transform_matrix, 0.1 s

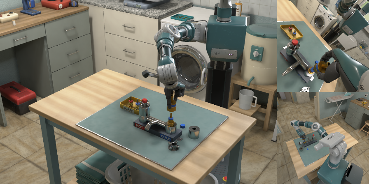R 593 -177 186, -1 2 -100, -99 12 1, 35, tips 14 21 124, 24 70 125, 6 71 125, -10 43 56, -22 41 51. Base. Camera 2014 59 1001, -85 -23 -47, -26 97 -1
matrix: -0.122 -0.993 -0.005 0.593 -0.992 0.122 0.016 -0.177 -0.016 0.007 -1.000 0.186; gripper: 0.035; thumb: 0.014 0.021 0.124; index: 0.024 0.070 0.125; middle: 0.006 0.071 0.125; ring: -0.010 0.043 0.056; little: -0.022 0.041 0.051
base: 0.000 0.000 0.000

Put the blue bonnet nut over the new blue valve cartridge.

matrix: -0.069 -0.998 0.000 0.593 -0.998 0.069 0.013 -0.178 -0.013 0.001 -1.000 0.157; gripper: 0.020; thumb: 0.015 0.036 0.121; index: 0.023 0.063 0.124; middle: 0.006 0.064 0.123; ring: -0.010 0.042 0.056; little: -0.021 0.041 0.051
